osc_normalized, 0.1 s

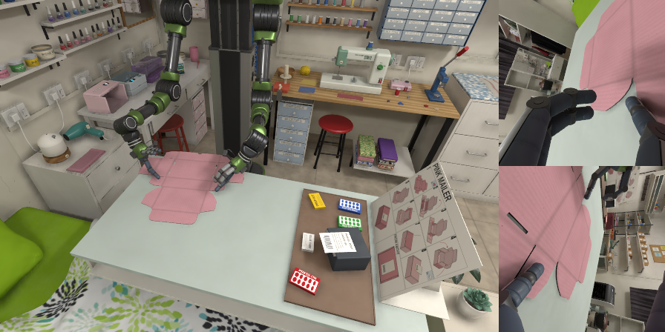R 683 -121 379, 44 83 -34, 15 30 94, 126, tips 0 -59 143, 12 104 128, -12 104 128. L 717 153 385, 78 -55 -31, -44 -11 -89, 43, tips 0 68 146, 12 8 133, -12 8 133. Base. Camera 1513 446 1156, -76 -15 -63, -21 98 2

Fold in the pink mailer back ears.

[0.003, 0.002, -0.002, 0.000, 0.000, 0.000, -1.00, 0.000, -0.020, 0.003, 0.000, 0.000, 0.000, 0.000, 0.000, 0.000, 0.000, 0.000, 0.000, 0.000, 0.000, 0.000, 0.27, 0.000, 0.000, 0.000, 0.000, 0.000, 0.000, 0.000, 0.000, 0.000, 0.000, 0.000, 0.000]
